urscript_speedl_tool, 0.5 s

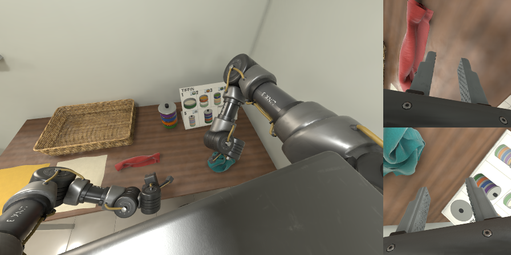R 141 622 341, -6 85 52, -83 -34 45, 48. L -194 719 195, -21 79 58, 26 62 -74, 30. Base. Camera 814, 0 81 59, 100 0 0

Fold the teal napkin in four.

speedl(in_tool([-0.002, -0.003, -0.001, 0.00, 0.00, 0.00]), a=5) # right
rq_move(143) # right
speedl(in_tool([0.001, -0.001, 0.000, 0.00, 0.00, 0.00]), a=5) # left
rq_move(184) # left
set_base([0.001, 0.000, -0.446])
